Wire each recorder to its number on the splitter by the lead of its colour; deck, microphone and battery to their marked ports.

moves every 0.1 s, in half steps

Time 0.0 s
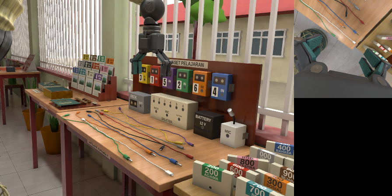C511 R502526498500600500582500443112e414388515

hold
B505500497
B518500490
B533499482
R505504507 B545499476
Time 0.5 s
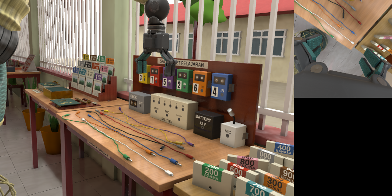C511 R508526498501600500580500440112e420388518

R505504503 B548499475
B543499477
B532499483
B516500492
hold
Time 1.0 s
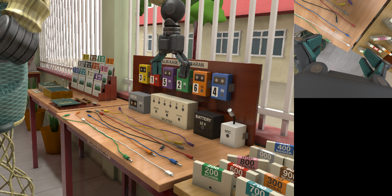C511 R520526501500600500576500435112e434388526

R494496499
hold
hold
hold
hold
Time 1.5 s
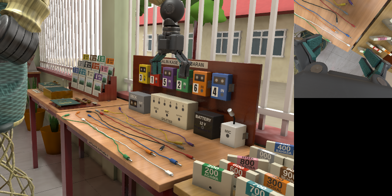C511 R520526501500600500576500436112e434388526

hold
hold
hold
R501508504500506500460
R502518510500514500460
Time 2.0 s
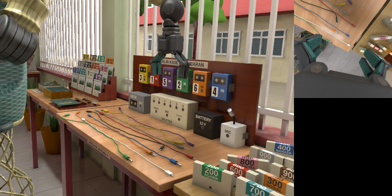C511 R520527501500600500574500433107e434389527

R507538519500526500460
R510556527500536498461
R513568532502544498500e538546551
R512572535502548498500
R512574535500550498500
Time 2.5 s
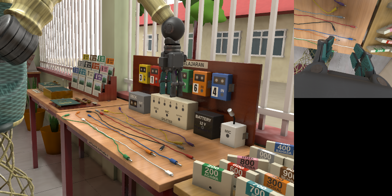C511 R523544509501600500544500410060e443399538

R514576536500552498500
R514578536502552498500e537564555
R514578536502552498500
R514574536500550498500
R514574536500550498500
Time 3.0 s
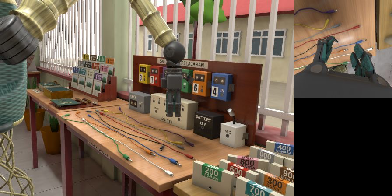C511 R527565519502600499497499400060e452417554

R514576536499552496500e522572549
R514576536499552496500e518574550
R512574539500550498500e514574548
R514570538502550498500e511576547
R516562538499548496500e505572544
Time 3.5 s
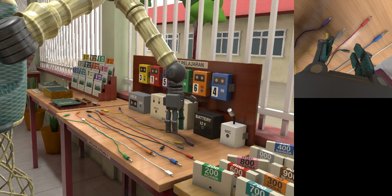C511 R531585530503600497450499413060e457438568

R516552538500542498500e500560538
R511534531500528498500
R505520519500518498500
R501508508
hold
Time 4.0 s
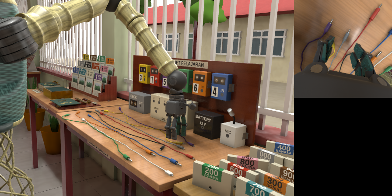C511 R533593535504600496434499425060e456449575

R500498500
hold
hold
hold
R500504498502504500460
R502508498502508502500
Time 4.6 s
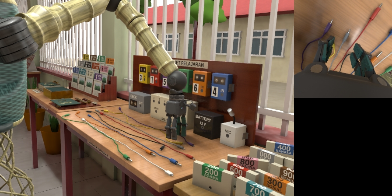C511 R533593535504600497433500426050e457448574

R505518495503514504500
R507526495505520503500
R507534493505522503500
R507536493505518503500e526530496
R503532495502512502500e518528499
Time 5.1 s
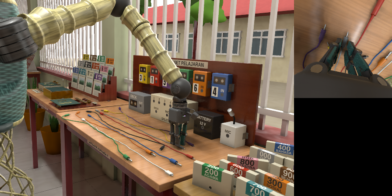C511 R535601534500600500421500438020e463454572

R500524500
R497512505498502498500
R493504507497500496500
R492504511495500497500
R490504512493500497500
